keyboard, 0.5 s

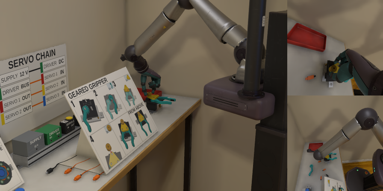R 24 564 1860, 0 100 1, 74 0 67, 19, tips 15 23 124, 15 71 125, 7 43 74, -10 40 66, -21 39 60. Base. Camera 650, 0 30 95, 100 1 0

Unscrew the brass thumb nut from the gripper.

> a1 e41 x1
